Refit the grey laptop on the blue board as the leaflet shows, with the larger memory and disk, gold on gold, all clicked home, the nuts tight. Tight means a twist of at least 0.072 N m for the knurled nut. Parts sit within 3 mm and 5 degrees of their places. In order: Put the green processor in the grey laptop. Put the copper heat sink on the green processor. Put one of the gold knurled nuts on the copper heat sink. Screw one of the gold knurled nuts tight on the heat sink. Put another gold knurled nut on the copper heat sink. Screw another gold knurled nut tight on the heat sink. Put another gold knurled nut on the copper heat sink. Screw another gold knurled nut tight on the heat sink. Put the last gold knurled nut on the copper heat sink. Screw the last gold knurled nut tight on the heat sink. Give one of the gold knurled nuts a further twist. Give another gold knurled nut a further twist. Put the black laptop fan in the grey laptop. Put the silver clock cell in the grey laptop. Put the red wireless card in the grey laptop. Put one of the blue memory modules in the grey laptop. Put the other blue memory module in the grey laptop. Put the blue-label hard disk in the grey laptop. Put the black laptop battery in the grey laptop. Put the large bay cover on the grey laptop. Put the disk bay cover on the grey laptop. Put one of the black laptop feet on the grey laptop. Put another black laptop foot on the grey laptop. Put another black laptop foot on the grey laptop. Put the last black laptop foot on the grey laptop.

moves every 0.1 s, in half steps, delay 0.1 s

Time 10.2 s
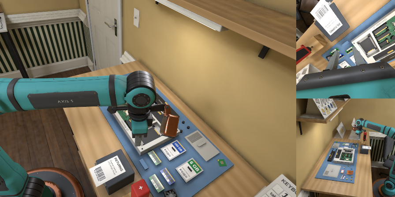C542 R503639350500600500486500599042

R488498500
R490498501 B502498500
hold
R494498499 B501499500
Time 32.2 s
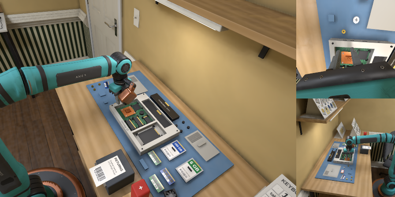C542 R474667432500600500552500585026

R367498605500394500500
R366498605503394501500
R368500605502396501496
R374502600502400502500
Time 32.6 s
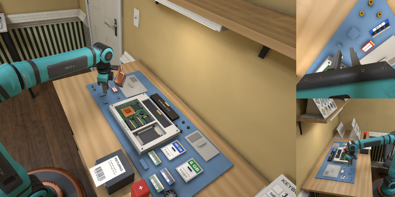C542 R451667451501600499489501599022

R384508591502410502500
R417522565501434502500
R450532538501462503500
R478528515502484501500
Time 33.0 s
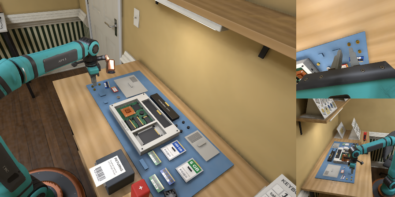C542 R435671464500600499448501585022

hold
R498502499
hold
hold
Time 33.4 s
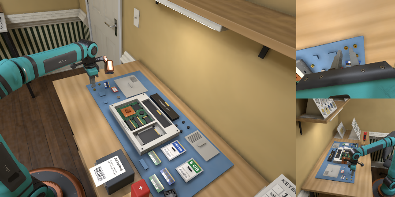C542 R434673465500600500446500584022

hold
hold
R502498497
hold
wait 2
